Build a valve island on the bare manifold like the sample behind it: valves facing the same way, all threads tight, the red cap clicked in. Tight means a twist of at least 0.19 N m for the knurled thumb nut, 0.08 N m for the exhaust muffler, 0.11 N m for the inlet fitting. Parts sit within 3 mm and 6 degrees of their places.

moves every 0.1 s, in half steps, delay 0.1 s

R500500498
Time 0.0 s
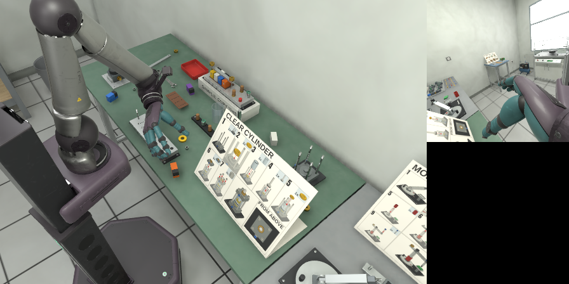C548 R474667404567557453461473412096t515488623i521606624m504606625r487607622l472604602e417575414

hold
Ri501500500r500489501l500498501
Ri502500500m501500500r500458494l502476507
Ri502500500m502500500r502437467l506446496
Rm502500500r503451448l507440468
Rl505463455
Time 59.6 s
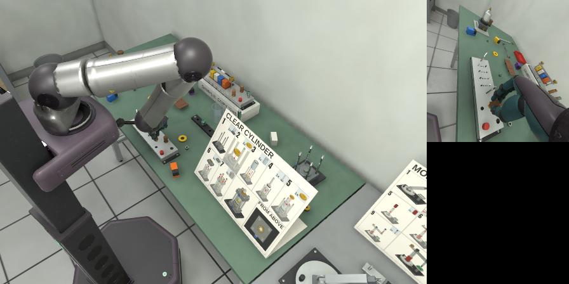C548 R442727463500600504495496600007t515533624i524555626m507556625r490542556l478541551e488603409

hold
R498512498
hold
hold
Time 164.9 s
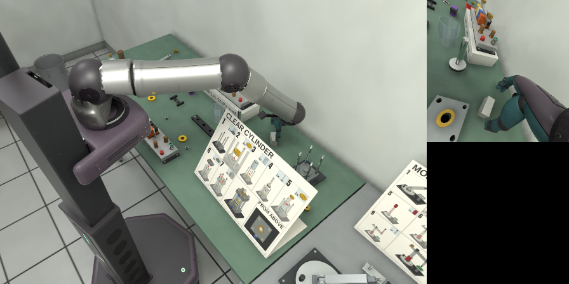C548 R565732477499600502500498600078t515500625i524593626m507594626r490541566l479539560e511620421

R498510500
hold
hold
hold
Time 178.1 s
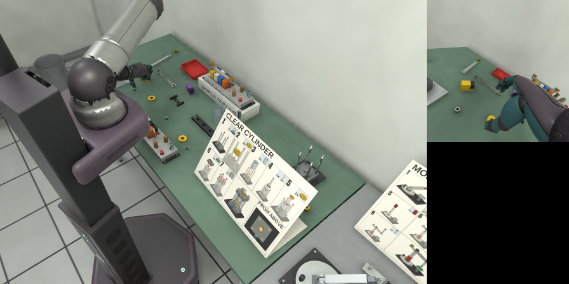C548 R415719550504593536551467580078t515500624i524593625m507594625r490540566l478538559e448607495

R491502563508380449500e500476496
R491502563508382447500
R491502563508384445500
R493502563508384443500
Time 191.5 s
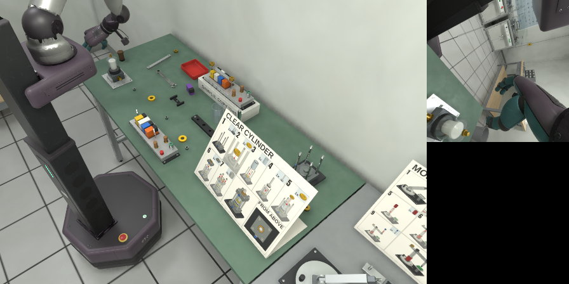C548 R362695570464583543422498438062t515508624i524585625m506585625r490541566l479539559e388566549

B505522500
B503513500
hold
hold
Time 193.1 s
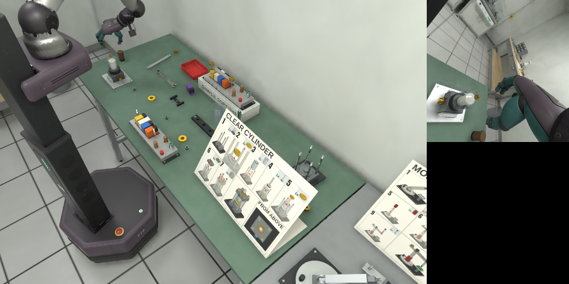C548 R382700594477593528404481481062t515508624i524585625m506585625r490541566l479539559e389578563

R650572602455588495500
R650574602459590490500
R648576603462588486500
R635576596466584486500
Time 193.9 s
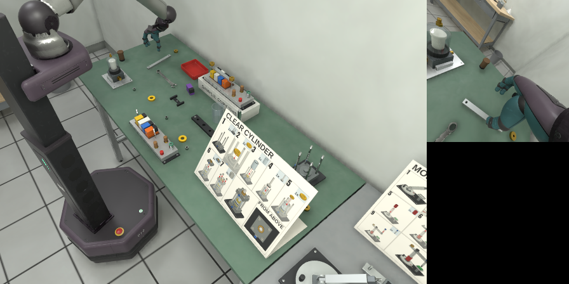C548 R420722620497600501420497560062t515508624i524585625m506585625r490541566l479539559e398606569

R517578510
R506572501
R502564500502502498500
R500546498
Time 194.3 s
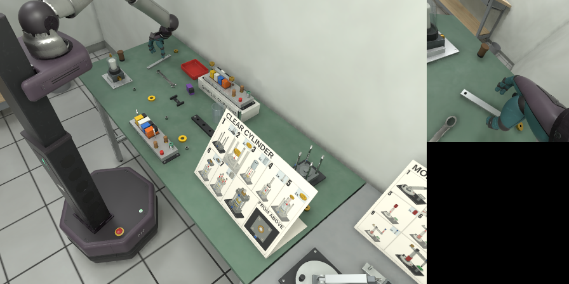C548 R424734622499600499424500565062t515508624i524585625m506585625r490541566l479539559e400618569

R500528498
R500514498
hold
hold
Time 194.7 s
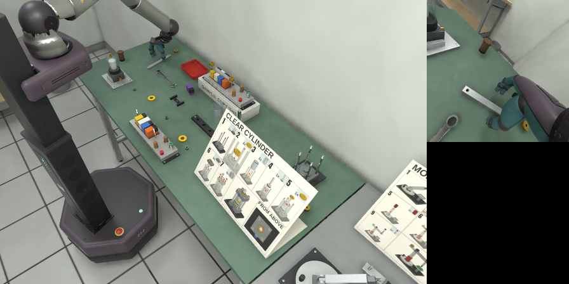C548 R424739622500600500424500565062t515508624i524585625m506585625r490541566l479539559e400623569

hold
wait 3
R500500496t500506500i500495500m500495500
R502504496
R501506494t500505500i500495500m500495500
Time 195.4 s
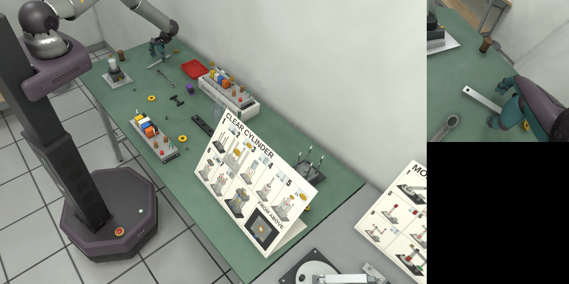C548 R424739622500600500424500565056t515511624i524582625m506583625r490541566l479539559e400624569

R501508494t500504500i500495500m500495500
R502510496t500504500i500495500m500495500
R500512496t500504500i500495500m500495500
R500514496t500504500i500495500m500495500
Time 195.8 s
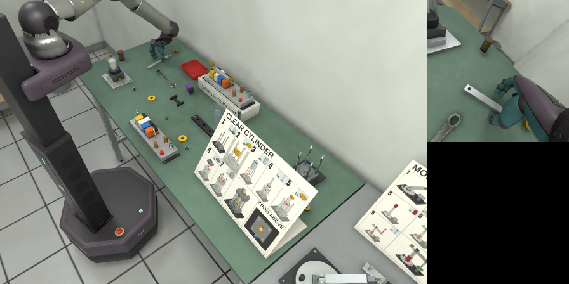C548 R424741622500600500424500565043t515517624i524575625m506576625r490541566l479539559e401625568

R500514496t500504500i500495500m500495500
R500512496t500504500i500495500m500495500
Rt500504500i500495500m500495500
R500504498t500504500i500495500m500495500
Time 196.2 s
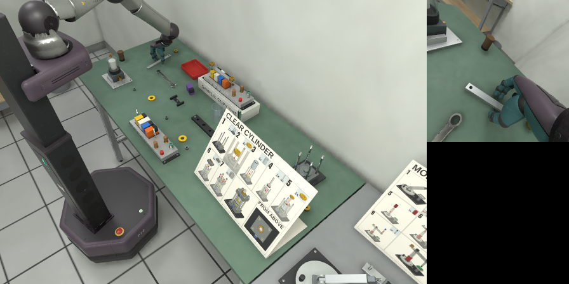C548 R424744621500600500424500565032t515522624i524569625m506569625r490541566l479539559e401627568

R500504498t500504500i500495500m500495500
Rt500504500i500495500m500495500
Rt500504500i500495500m500495500
Rt499505500i500495500m500495500
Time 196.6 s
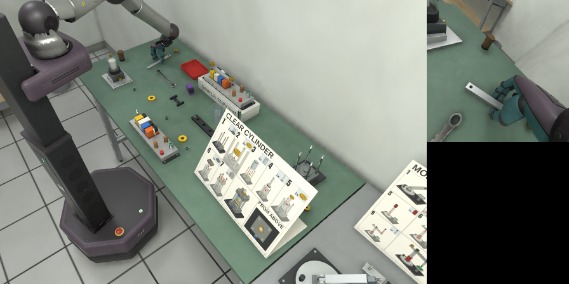C548 R424744621500600500424500566022t516525624i524563625m506563625r490541566l479539559e401628568

Rt499505500i500495500m500495500
Rt499506500i500494500m500495500
Rt500506500i500494500m500495500
Rt500504500m500495500
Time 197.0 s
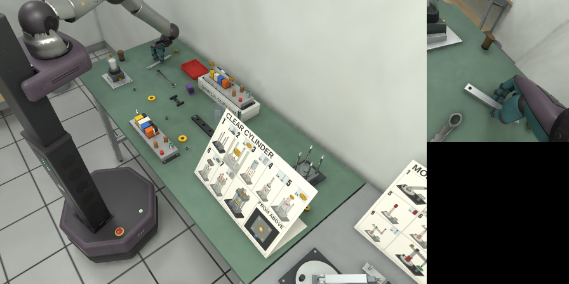C548 R424744622500600500424500566013t515529625i524557626m506557626r490541566l479539559e401628568

Rt500506499i499497499m500498499
Rt501513496i499495497m500496497r500500498l500501498
Rt501520494i498492497m500494496r500500497l501500497
Rt502520493i498491496m500493496l501500497
Ri498490497m499491496r500500497l501500498
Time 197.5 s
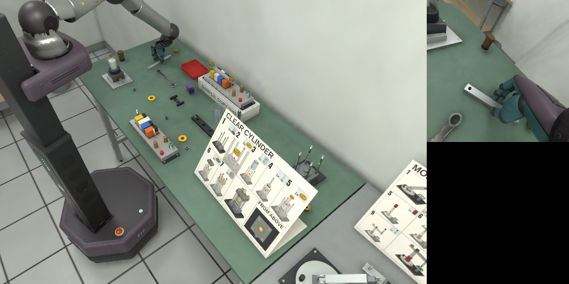C548 R424744621500600500424500566011t515530625i524557626m506557625r490541563l479539557e401628568

R500492496m499491496r500500497l500500498e508494497
R499478494l500500498
R500448480500496500500t502519494r500501497l500500498
R500414462502488500500
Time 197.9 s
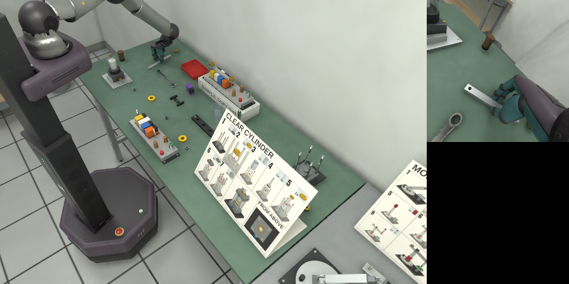C548 R424743621500600500424500566011t515531624i524556626m506557625r490541560l479539554e402625568

R502386423500476500500i498490496r500501497l500501498
R504372387500466500500
R504378353500458500500
R504394333500452500500r500501499l500501499
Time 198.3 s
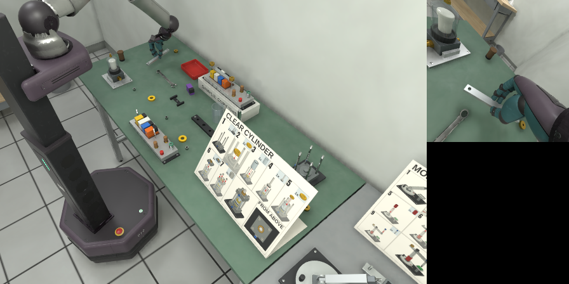C548 R424729613501600500418500558011t515531624i524556626m506557625r490542557l479540552e401610568

R505424320498448502500e513410468
R504454316498444502500
R506478312498444502500
R504490312498444502500
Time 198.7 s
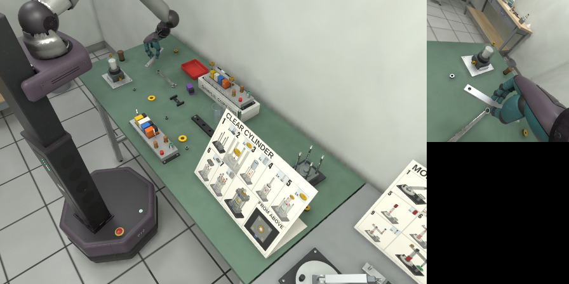C548 R425715583501600501405501531011t515531624i524556626m506557625r490542557l478541551e403592563

R504496312498444502500
R504498312498444500500
R504498312498444500500
R506498312498444500500
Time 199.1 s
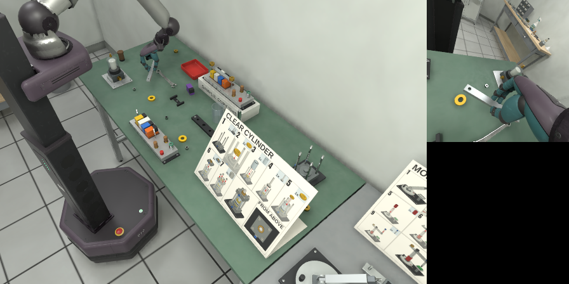C548 R426714555500600501400500502011t515531624i524556626m506557625r490542557l478541551e406589559

R504498314498444500500e530496477
R506498312498444500500
R504498312498444500500
R504500314498444500500
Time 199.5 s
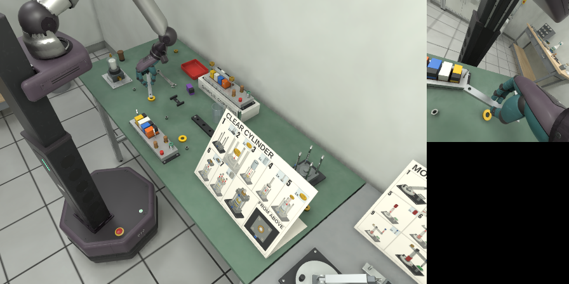C548 R427714527500600501404501473011t515531624i524556626m506557625r490542557l478541551e411588555

R505502320498446500500e531524485
R504508333498448500500e529532489
R503518361498458500500e529542491
R500528393498468500500
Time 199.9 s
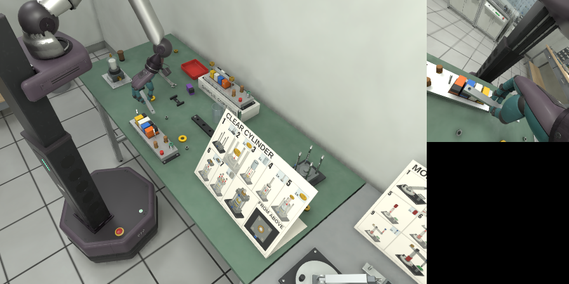C548 R427715500500600501415501448011t515531624i524556626m506557625r490542557l478541551e416591553

R501528432498480500500
R500524462
hold
hold
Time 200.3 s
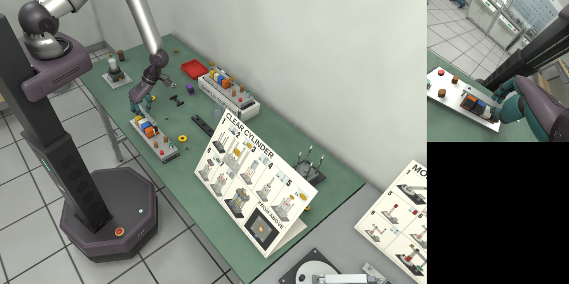C548 R428719490500600501421500439011t515531624i524556626m506557625r490542557l478541551e419596551

hold
hold
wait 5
R498502500
hold
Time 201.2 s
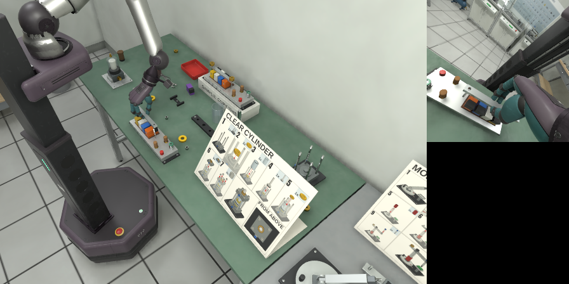C548 R428720489500600500421500438011t515531624i524556626m506557625r490542557l478541551e419597552

hold
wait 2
R498500496498500500500
R496502496
R494506497496500500500
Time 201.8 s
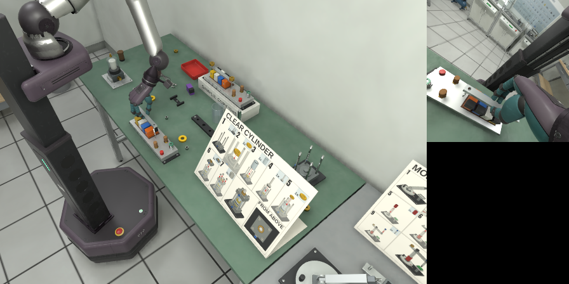C548 R427720489500600500421500438011t515531624i524556626m506557625r490542557l478541551e419597552

R494506497496502500500
R494504497496502500500
Rt503519494i497489496r500501499l500501500
R498500498
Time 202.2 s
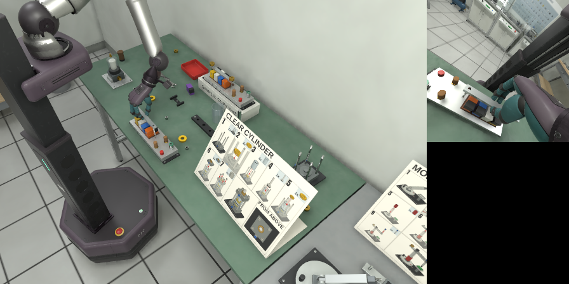C548 R427721489500600498421498439011t515531624i524556626m506557625r490542557l478541551e419599553

hold
hold
hold
hold
R500500498498496502500
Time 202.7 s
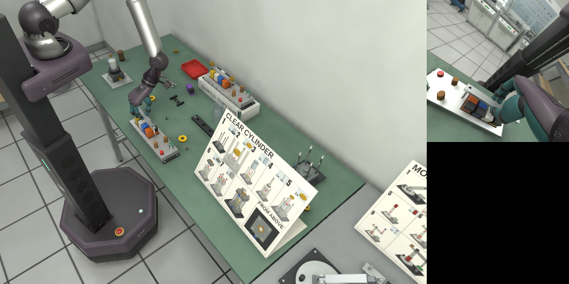C548 R427721489499600497421498439011t515531624i523556626m506556625r490543556l478542551e418599553

R500500498496494502500e484518520
R500504498
R500506500e483526524
R500506500e490520515
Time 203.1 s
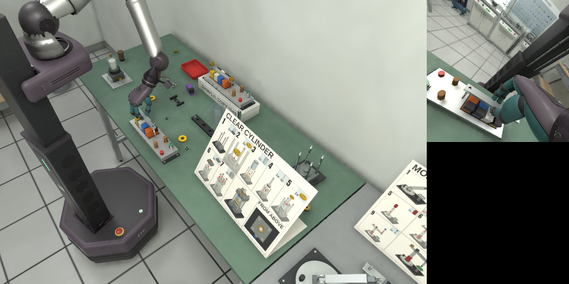C548 R427722489498600496422496437011t515531624i523556626m506556625r490543556l478542551e417601555

R500506498e493516511
R500506498e498510504
R498506498e500508502
R498506498e502506500
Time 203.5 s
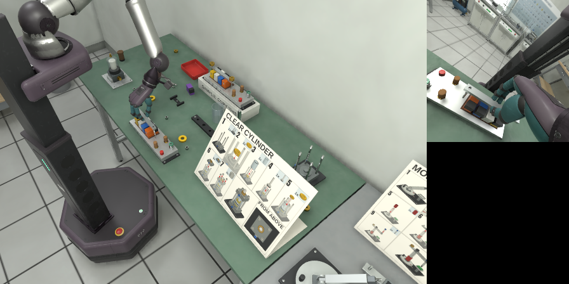C548 R427723489498600495423496437011t515531624i523556626m506556625r490543556l478542551e416604557

R498506498e502506500
Re500504500
hold
Rt502518494
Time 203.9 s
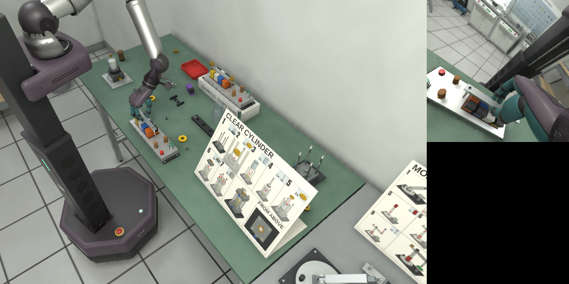C548 R427724489498600496422496437011t515531624i523556626m506556625r490543556l478542551e416605557

hold
hold
R500502498
R500506498
R498510498
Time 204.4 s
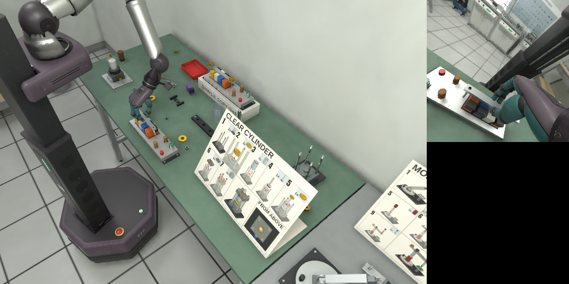C548 R427724489498600496423496437011t515530624i523556626m506556625r490543556l478542551e416605557

R498514500
R498514500
R500514498
R500514498
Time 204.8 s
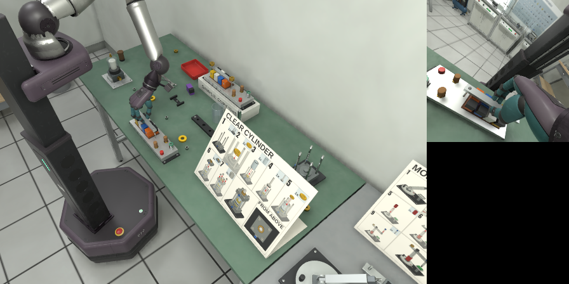C548 R427726489498600496422496437011t515530624i523556626m506556625r490543556l478542551e417606557

R500512498
hold
hold
Rt501519495m500492497
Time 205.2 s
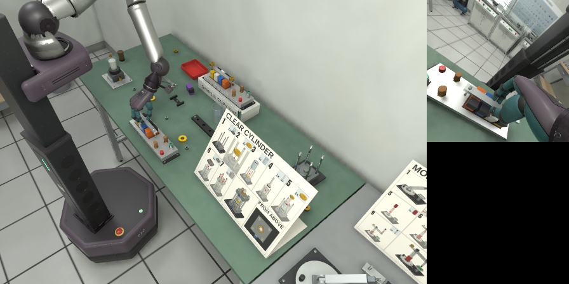C548 R427728489498600495422496437011t515530624i523556626m506556625r490543556l478542551e417608556

hold
hold
hold
Rt501514496i499492497m499494497
R500498498t500505499i500497499m500498499
